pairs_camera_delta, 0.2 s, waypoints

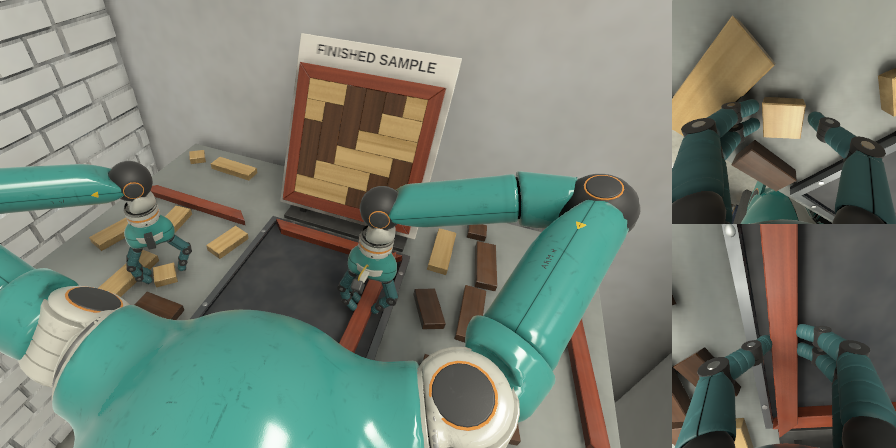R 59 159 788, -7 79 61, -92 -28 26, 24, tips 0 -21 145, 12 21 146, -12 20 146. L -376 100 865, -2 76 65, 92 -23 31, 54, tips 0 36 145, 12 -35 146, -12 -35 146. Base. Camera 680, 3 -75 -66

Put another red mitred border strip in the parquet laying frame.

R: position x=+6 y=-3 z=+9 rotation rx=+0.0 ry=-0.1 rz=+0.1 grip=-15 thumb thumb_x=+0 thumb_y=+15 thumb_z=-6 index index_x=+0 index_y=-14 index_z=-5 middle middle_x=+0 middle_y=-14 middle_z=-5 | L: position x=+0 y=+0 z=+0 thumb thumb_x=+0 thumb_y=+0 thumb_z=+0 index index_x=+0 index_y=+0 index_z=+0 middle middle_x=+0 middle_y=+0 middle_z=+0 | base forward=+0 left=+0 turn_left=+0.0
